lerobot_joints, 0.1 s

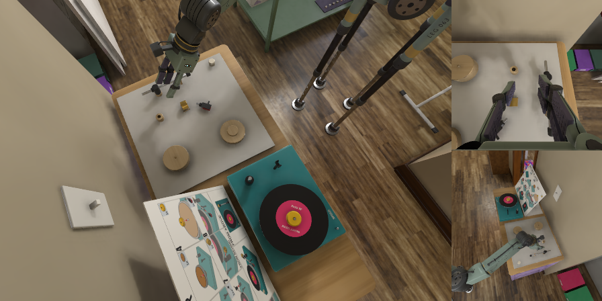R joints 66 103 -89 69 86 -63 -152, 893 -372 100, 55 -21 -81, -37 -93 0, 44. Torso joints 617. Base. Camera 1047 31 683, -19 -22 -96, -67 75 -4
{"j1.pos": 66.2, "j2.pos": 102.7, "j3.pos": -88.6, "j4.pos": 68.9, "j5.pos": 85.6, "j6.pos": -63.3, "j7.pos": -152.1, "grip.pos": 36, "t1.pos": 617.3, "forward.pos": 0.0, "left.pos": 0.0, "turn_left.pos": 0.0}

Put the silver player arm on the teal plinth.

{"j1.pos": 64.1, "j2.pos": 100.5, "j3.pos": -88.4, "j4.pos": 59.4, "j5.pos": 86.4, "j6.pos": -61.8, "j7.pos": -160.2, "grip.pos": 36, "t1.pos": 618.2, "forward.pos": 0.0, "left.pos": 0.0, "turn_left.pos": 0.0}
